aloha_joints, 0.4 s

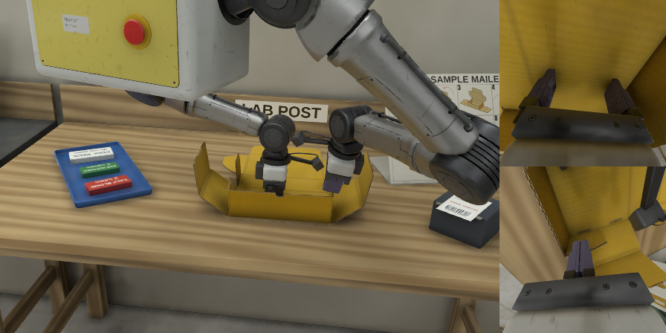R joints 15 50 -51 118 41 -68 -55, 371 -219 92, 19 23 -95, 92 29 26, 0. L joints 46 4 -94 77 48 -76 11, 383 -74 15, 0 0 -100, -94 -35 0, 82. Torso joints 492. Base. Camera -663 -528 608, 82 41 -41, 46 -89 2
[0.803, 0.067, -1.639, 1.352, 0.829, -1.325, 0.193, 0.87, 0.264, 0.875, -0.893, 2.056, 0.717, -1.188, -0.963, 0.00, 0.492, 0.000, 0.000, 0.000]

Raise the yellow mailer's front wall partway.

[0.793, 0.062, -1.649, 1.328, 0.823, -1.304, 0.178, 0.88, 0.276, 0.885, -0.889, 2.078, 0.731, -1.212, -0.955, 0.05, 0.490, 0.000, 0.000, 0.000]
